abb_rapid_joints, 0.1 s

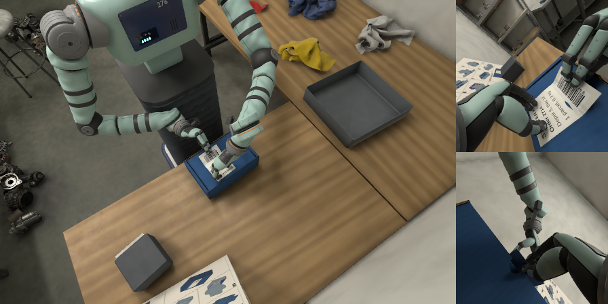R joints 10 26 -65 105 71 70 -103, 390 -43 933, 90 8 -43, 41 19 90, 0, tips 13 33 104, 16 41 105, 4 41 105. L joints 50 16 -42 76 87 -81 -8, 476 -38 929, -3 0 -100, -18 98 1, 29, tips 13 -18 105, 18 -60 105, 4 -60 105. Torso joints 339. Base. Camera 791 -159 1710, -41 19 -89, 53 84 -6
T_ROB_R: MoveAbsJ [10.0,25.7,-65.1,104.8,71.1,70.0,-103.4], vmax, fine, tool0;
T_ROB_R: g_MoveTo 0.0;
T_ROB_R: Set_thumb [13.0,33.0,103.6];
T_ROB_R: Set_index [16.4,41.2,105.0];
T_ROB_R: Set_middle [3.7,41.0,104.6];
T_ROB_L: MoveAbsJ [50.0,15.6,-42.2,76.3,86.7,-81.4,-8.4], vmax, fine, tool0;
T_ROB_L: g_MoveTo 29.2;
T_ROB_L: Set_thumb [12.8,-18.3,104.6];
T_ROB_L: Set_index [17.6,-60.3,105.4];
T_ROB_L: Set_middle [3.7,-60.0,104.9];
Set_torso [339.0];
Set_base [0.0,0.0,0.0];

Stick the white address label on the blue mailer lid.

T_ROB_R: MoveAbsJ [10.1,25.8,-65.1,104.8,71.2,70.0,-103.3], vmax, fine, tool0;
T_ROB_R: g_MoveTo 0.5;
T_ROB_R: Set_thumb [11.8,46.0,98.6];
T_ROB_R: Set_index [16.3,30.2,100.1];
T_ROB_R: Set_middle [3.9,38.0,103.1];
T_ROB_L: MoveAbsJ [49.5,15.3,-42.3,75.7,86.2,-80.7,-9.3], vmax, fine, tool0;
T_ROB_L: g_MoveTo 29.1;
T_ROB_L: Set_thumb [12.7,-18.5,104.6];
T_ROB_L: Set_index [17.6,-60.9,104.9];
T_ROB_L: Set_middle [3.7,-60.6,105.0];
Set_base [0.0,-0.1,0.0];
